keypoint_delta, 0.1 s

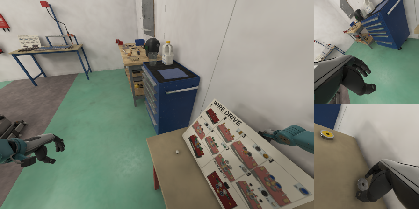R 610 579 381, 0 100 0, 59 0 80, 31, tips 16 15 125, 15 79 126, 6 44 74. L -408 434 233, -1 100 0, 11 0 -99, 33, tips 16 -23 125, 24 -70 126, 7 -70 126. Base. Camera 598, 0 61 79, 100 0 0

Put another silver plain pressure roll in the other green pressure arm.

R500503499498499497503499504t500500500i500500500m500500500 L500500500499499505500499496t500500500i500501500m500500500
